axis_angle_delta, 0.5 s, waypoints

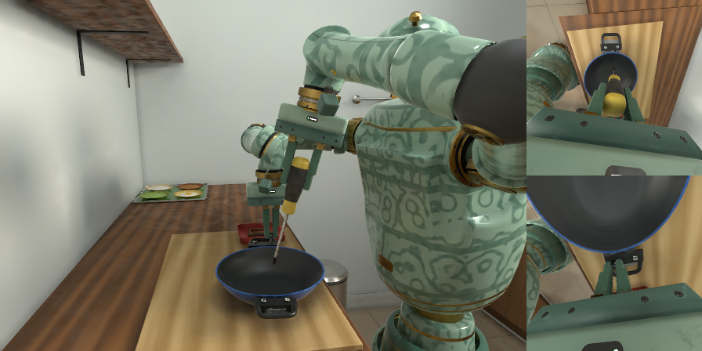R 430 -64 92, 0 0 -100, 99 -14 0, 8. L 436 143 263, 23 -8 -97, 88 -40 25, 29. Base. Camera 621 698 384, -22 -96 -19, -97 22 -1

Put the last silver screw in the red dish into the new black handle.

right position: -0.1 0.3 -0.6; rotation: 0.00 0.04 -1.00 1.0; gripper: 0.7
left position: 0.0 0.0 0.0; gripper: 1.9
base: 0.0 0.0 0.0
